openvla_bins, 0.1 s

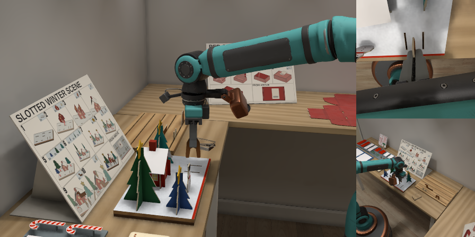R 44 71 1148, 0 95 31, 2 -31 95, 3. Base. Camera 548, 0 -94 -33

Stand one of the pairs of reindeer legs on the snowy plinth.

127 136 126 127 137 132 0 128 128 128
